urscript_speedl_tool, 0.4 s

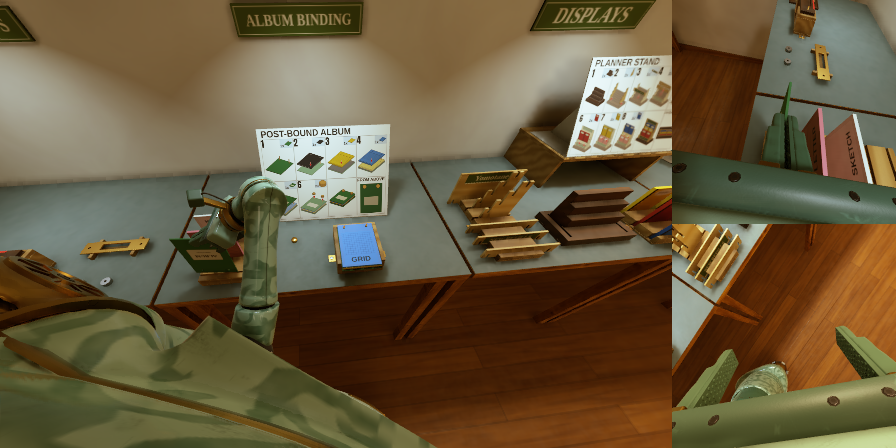R 504 170 -27, 27 90 34, 79 -1 -61, 110. L -314 405 307, -84 54 -5, -5 1 100, 3. Base. Head 26 49. Camera 591, 0 75 66, 100 0 0

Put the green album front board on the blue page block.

speedl(in_tool([0.000, 0.000, 0.000, 0.00, 0.00, 0.00]), a=5) # right
rq_move(0) # right
speedl(in_tool([0.049, 0.005, -0.043, -0.30, 0.55, 0.25]), a=5) # left
rq_move(255) # left
set_base([0.000, 0.000, 0.000])
set_head([0.00, 0.00])
